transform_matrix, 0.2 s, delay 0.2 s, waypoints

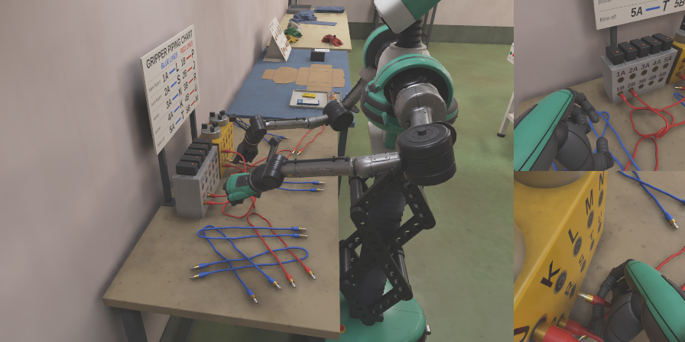R 558 -83 33, 46 32 -83, -1 -93 -36, 1, tips 18 34 106, 19 57 108, 6 45 63, -10 44 56, -22 42 51. L 433 322 180, -1 -50 -87, -100 3 -1, 13, tips 18 -27 106, 17 -67 108, 6 -43 74, -10 -40 66, -22 -39 59. Base. Camera 241 1202 818, 15 -84 -53, -99 -17 0
right matrix: 0.889 -0.008 0.457 0.558 -0.171 -0.933 0.316 -0.083 0.424 -0.359 -0.831 0.033; gripper: 0.001; thumb: 0.018 0.034 0.106; index: 0.019 0.057 0.108; middle: 0.006 0.045 0.063; ring: -0.010 0.044 0.056; little: -0.022 0.042 0.051
left matrix: -0.029 -1.000 -0.009 0.433 -0.868 0.030 -0.495 0.322 0.495 -0.007 -0.869 0.180; gripper: 0.013; thumb: 0.018 -0.027 0.106; index: 0.017 -0.067 0.108; middle: 0.006 -0.043 0.074; ring: -0.010 -0.040 0.066; little: -0.022 -0.039 0.059
base: 0.000 0.000 0.000

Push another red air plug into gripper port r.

right matrix: 0.892 0.004 0.453 0.558 -0.170 -0.924 0.343 -0.084 0.420 -0.382 -0.823 0.036; gripper: 0.000; thumb: 0.019 0.045 0.101; index: 0.020 0.045 0.102; ring: -0.011 0.044 0.056; little: -0.021 0.042 0.051
left middle: 0.006 -0.044 0.073
